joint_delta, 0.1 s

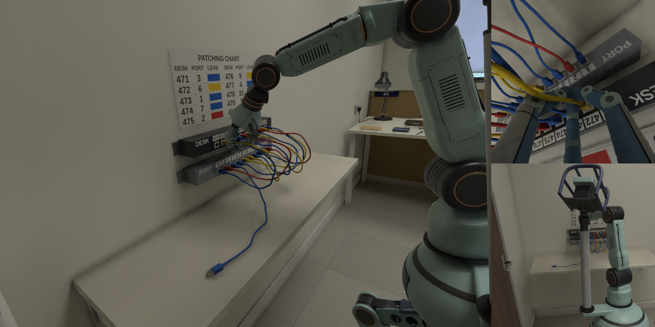R joints -21 3 97 -25 42 11, 538 136 207, 53 -4 -85, 78 40 48, 0, tips 0 -10 147, 5 1 142, -6 3 146. Torso joints 125. Base. Camera 43 728 413, 57 -75 -33, -80 -59 -6

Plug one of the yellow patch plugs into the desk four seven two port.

R504511486507499489510t500502498i493499496m491523505 B500500500
